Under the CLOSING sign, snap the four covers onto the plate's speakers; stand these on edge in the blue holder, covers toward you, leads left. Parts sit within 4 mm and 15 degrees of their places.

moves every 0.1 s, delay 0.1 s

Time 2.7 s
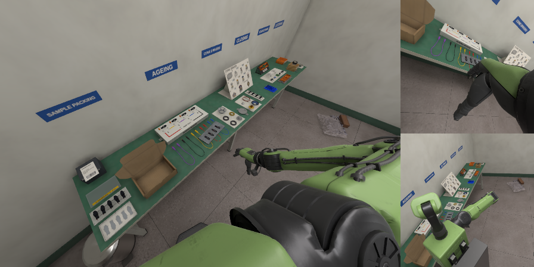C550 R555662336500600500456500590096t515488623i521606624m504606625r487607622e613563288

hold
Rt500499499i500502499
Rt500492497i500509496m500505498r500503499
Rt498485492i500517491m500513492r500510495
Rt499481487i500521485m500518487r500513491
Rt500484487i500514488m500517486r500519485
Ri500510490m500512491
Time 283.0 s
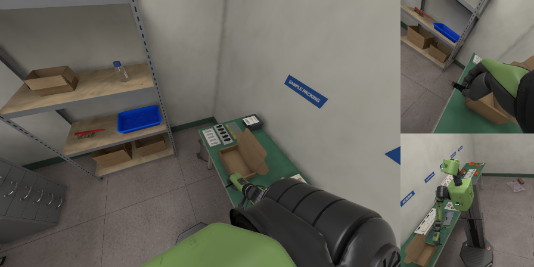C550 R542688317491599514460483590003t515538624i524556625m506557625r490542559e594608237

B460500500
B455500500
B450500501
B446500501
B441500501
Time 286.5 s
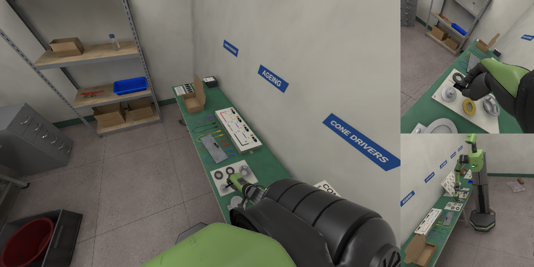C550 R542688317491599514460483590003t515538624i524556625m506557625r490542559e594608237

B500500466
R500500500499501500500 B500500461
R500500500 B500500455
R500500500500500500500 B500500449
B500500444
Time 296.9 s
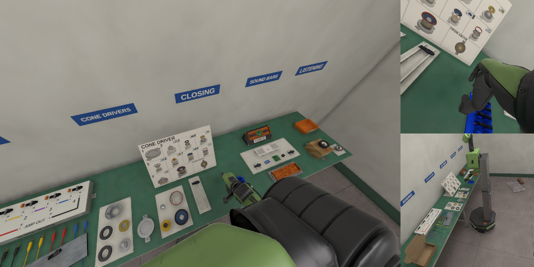C550 R533697320500600502474498597023t516520607i517572608m506544574r490541566e576621237

R455506512498505508500t500501500i500498500m500499500r500500501
R457506511498504508500m500500501
R465505509498503506500t500499500i500499500m500500501r500500501
R474503507499502505500t501509497i502490496m500500498r500500498
R486501503t500503499i500497499m500500499r500500499
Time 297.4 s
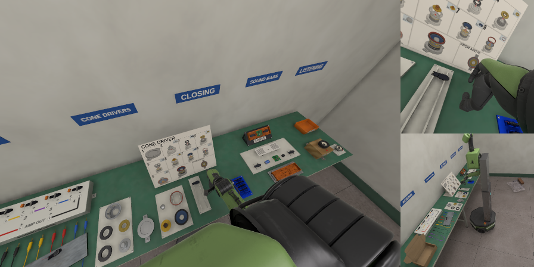C550 R511700326488599499482499598017t517524606i517568607m506543574r490540566e555630241

R495500500500501501500t500499501i499504502m500500501r500500501
hold
R500500500
R499500500500500500500
B500500510
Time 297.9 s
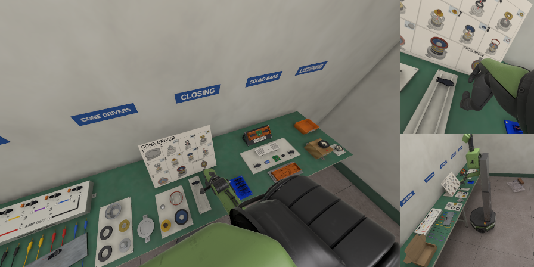C550 R507700327485599499483499599015t517526606i517568608m506543574r490541566e552631242

B500500527
B500500541
B500500543
B500500531
hold
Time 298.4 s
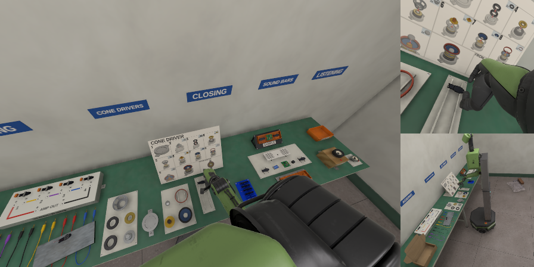C550 R506700327485599499483499598015t517526606i517569608m506543574r490541566e552631242

hold
hold
hold
hold
hold
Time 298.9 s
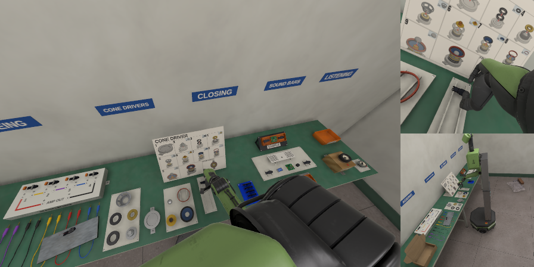C550 R506700327485599499483499598015t517526606i517569608m506543574r490541566e552631242

hold
hold
hold
R500504500
R500508500
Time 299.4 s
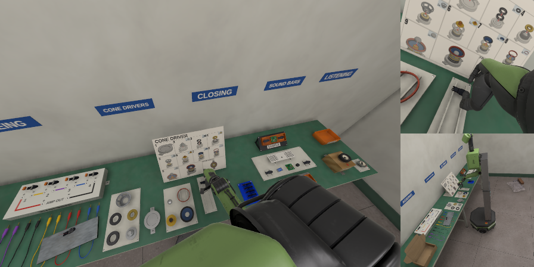C550 R506701327485599499483498598015t517526606i517569608m506543574r490541566e552631242

R500511500500499499500
R499512501
R499515501
R500516500
R500510499
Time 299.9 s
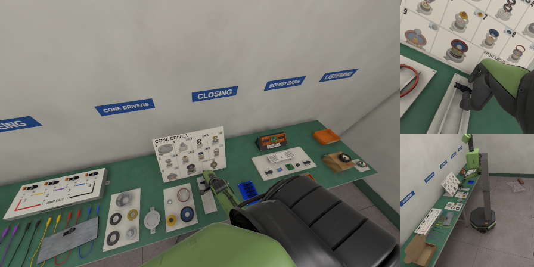C550 R506707327485599499482499598015t517526606i517569608m506543574r490541566e550632244

R500503500
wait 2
R500500500t501505500i501492500
Ri501490500
Rt500504500i500495500
Ri501496500
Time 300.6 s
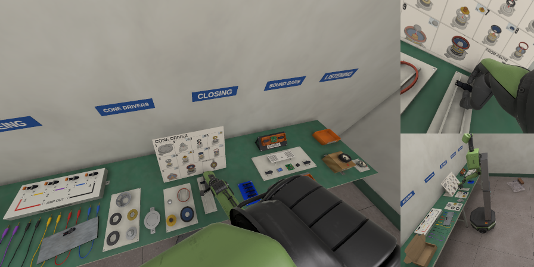C550 R506709327485599499482499598009t518529606i518562608m506543574r490541566e550632244

Rt499497500i500499500
Rt500499499i501496498m500500498r500500498
Rt501502499i501495498m500500497r500500497
Rm500500497r500500497
R500498500t500503499m500500497r500500497
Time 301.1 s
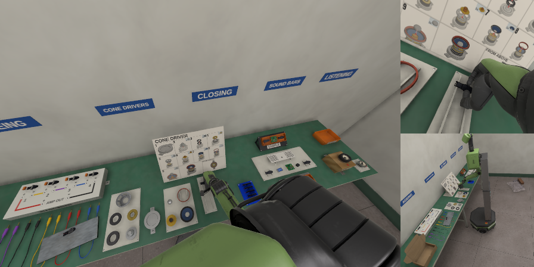C550 R506709327485599499482499598008t517529606i519559608m506543573r490541565e550632244

R500495500501500500500i500496498m500500497r500500497
R500491500501500501500m500500497r500500497
R500488499m500500497r500501498
R502486498500501501500
R507484497501502501500
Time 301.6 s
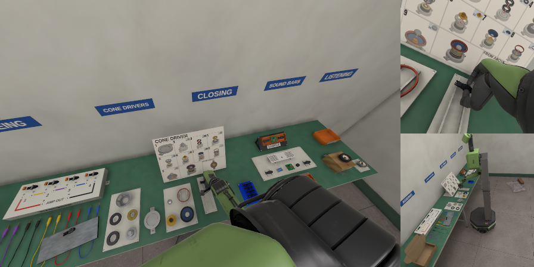C550 R506706327485599500482498598007t518530607i518560608m506543568r490541560e551632243

R514486495
R523491492502502500500
R529494490502502501500
R532495489502502501500
R533495489502502502500
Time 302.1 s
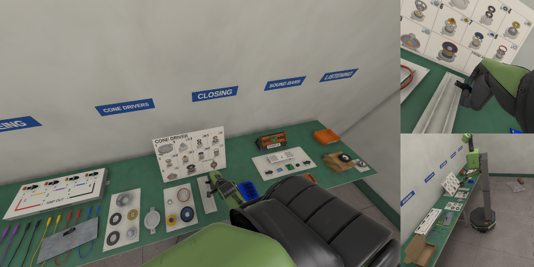C550 R516699324484599503486495599007t518530607i518560608m506543567r490542560e561628238

R534495489502502502500
R534495489502502503500
R534496489501502505500
R534496489501502507500
R534495489500502509500
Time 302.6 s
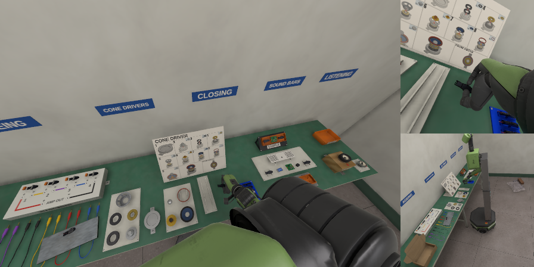C550 R534697318478597507490491599007t518530607i518560608m506543567r490542560e581618235

R534495489499502512500
R535496489498502515500t498501498m500501499r500500499
R533497489498502517500
R531497490498502517500
R526497491498502515500
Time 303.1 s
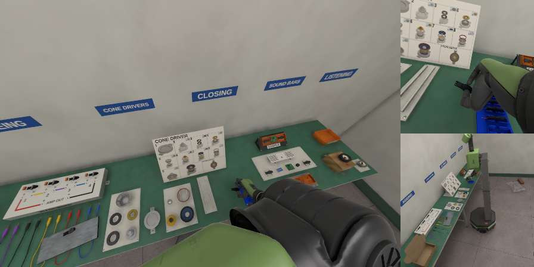C550 R552694312456590506496491600008t517529607i518560608m506544566r490542559e599603238

R518498493498502511500
R511499496499501507500
R505499498
R502500500500500501500
R500500500
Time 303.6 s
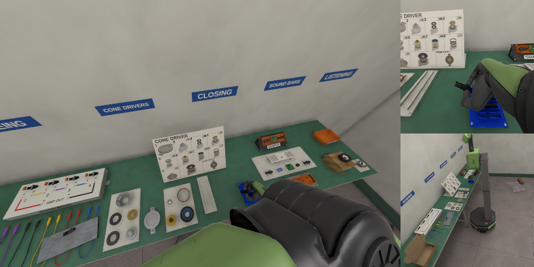C550 R560692309441580505499493600008t517529606i518560608m506544566r490542559e603599241

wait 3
R500500500
hold
hold
B500500502
B499500507
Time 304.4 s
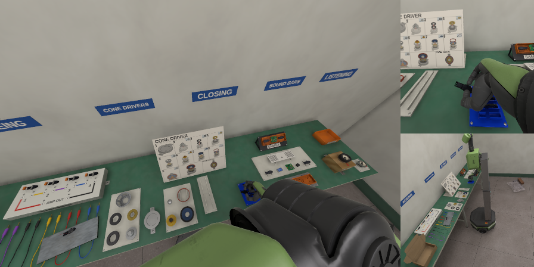C550 R560692309440580505500493600008t517529606i518560608m506544566r490542559e603599241

B498500514
B497500523
B497500530
B496500537
B495500543
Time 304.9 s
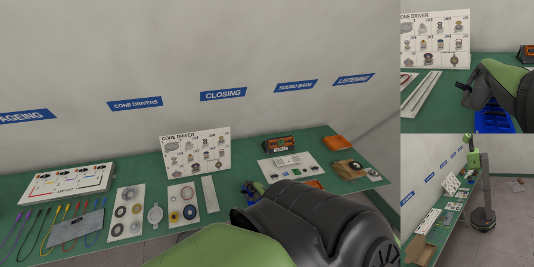C550 R560692309440580505500493600008t517529606i518560608m506544566r490542559e603599240

R499500500 B494500550
R499499500 B493500556
B492500561
B492500566
B492499571
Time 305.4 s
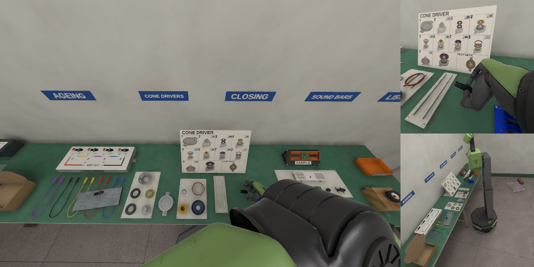C550 R560692309440580505500493600008t517529606i518560608m506544566r490542559e603599239

B491499575
B491499577
B491499579
B490499582
R499500500 B489499584
